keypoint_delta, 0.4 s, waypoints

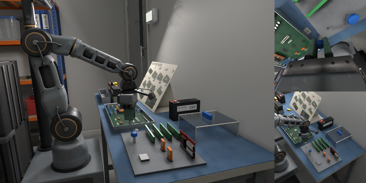R -41 279 802, 0 100 0, -21 0 -98, 21. Base. Camera 362, -1 21 98, 100 3 0

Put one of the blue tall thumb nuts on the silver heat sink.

R472487659484499481512499522 B500500500
